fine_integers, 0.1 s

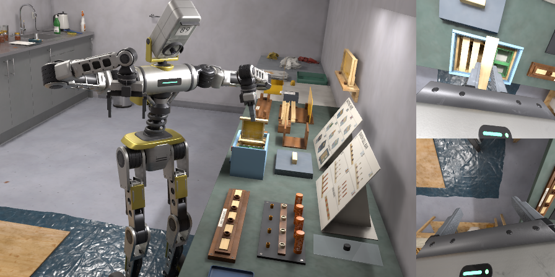R 330 -300 328, 0 0 -100, 49 87 0, 110. L 328 309 241, 17 17 -97, 71 -70 0, 23. Base. Camera 1759 -954 810, -77 55 -34, 56 82 6
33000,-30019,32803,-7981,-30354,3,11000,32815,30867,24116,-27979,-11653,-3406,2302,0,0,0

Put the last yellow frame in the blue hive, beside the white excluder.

32995,-30000,32806,-7979,-30355,8,11000,32742,30875,20988,-28042,-11540,-3415,2,-1,1,1
